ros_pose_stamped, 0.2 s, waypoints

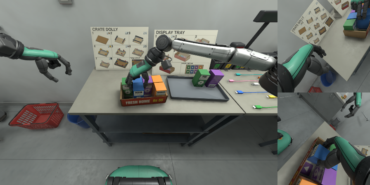R 497 5 110, -1 0 -100, -10 99 0, 49, tips 16 14 125, 24 78 125, 6 78 125, -11 43 56, -22 42 51. L 488 341 187, 0 0 -100, -90 44 0, 42, tips 15 -19 124, 24 -75 125, 7 -75 125, -10 -40 66, -21 -39 59. Base. Head 0 38. Camera 157 0 438, 68 0 -74, 0 -100 0
right_pose: {position: {x: 0.4974, y: 0.0046, z: 0.1101}, orientation: {x: 0.050, y: -0.999, z: 0.001, w: 0.003}}
right_gripper: {position: 0.0489}
right_thumb: {thumb_x: 0.0156, thumb_y: 0.0140, thumb_z: 0.1246}
right_index: {index_x: 0.0239, index_y: 0.0779, index_z: 0.1253}
right_middle: {middle_x: 0.0064, middle_y: 0.0777, middle_z: 0.1255}
right_ring: {ring_x: -0.0105, ring_y: 0.0430, ring_z: 0.0560}
right_little: {little_x: -0.0221, little_y: 0.0417, little_z: 0.0509}
left_pose: {position: {x: 0.4878, y: 0.3411, z: 0.1869}, orientation: {x: 0.530, y: -0.848, z: 0.001, w: 0.001}}
left_gripper: {position: 0.0417}
left_thumb: {thumb_x: 0.0149, thumb_y: -0.0185, thumb_z: 0.1241}
left_index: {index_x: 0.0239, index_y: -0.0752, index_z: 0.1252}
left_middle: {middle_x: 0.0066, middle_y: -0.0753, middle_z: 0.1252}
left_ring: {ring_x: -0.0100, ring_y: -0.0400, ring_z: 0.0663}
left_little: {little_x: -0.0214, little_y: -0.0393, little_z: 0.0594}
base: {forward: 0.0000, left: 0.0000, turn_left: 0.000}
head: {pan: 0.001, tilt: 0.664}

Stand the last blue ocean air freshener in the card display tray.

right_pose: {position: {x: 0.4967, y: 0.0047, z: 0.0977}, orientation: {x: 0.050, y: -0.999, z: 0.001, w: 0.002}}
right_gripper: {position: 0.0341}
right_thumb: {thumb_x: 0.0156, thumb_y: 0.0230, thumb_z: 0.1236}
right_index: {index_x: 0.0229, index_y: 0.0739, index_z: 0.1253}
right_middle: {middle_x: 0.0064, middle_y: 0.0737, middle_z: 0.1245}
right_ring: {ring_x: -0.0107, ring_y: 0.0433, ring_z: 0.0559}
right_little: {little_x: -0.0217, little_y: 0.0417, little_z: 0.0508}
left_pose: {position: {x: 0.4877, y: 0.3412, z: 0.1869}, orientation: {x: 0.530, y: -0.848, z: 0.001, w: 0.001}}
left_thumb: {thumb_x: 0.0150, thumb_y: -0.0184, thumb_z: 0.1242}
left_index: {index_x: 0.0238, index_y: -0.0754, index_z: 0.1252}
left_middle: {middle_x: 0.0065, middle_y: -0.0754, middle_z: 0.1252}
left_ring: {ring_x: -0.0101, ring_y: -0.0398, ring_z: 0.0657}
left_little: {little_x: -0.0208, little_y: -0.0389, little_z: 0.0590}
